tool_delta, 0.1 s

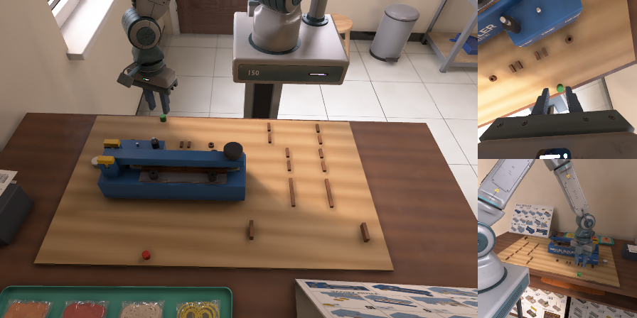R -202 573 645, 0 100 0, -94 0 35, 32. Base. Camera 646, 2 77 63, 100 -3 0

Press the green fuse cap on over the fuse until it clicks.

R487505523500500500500 B500500500
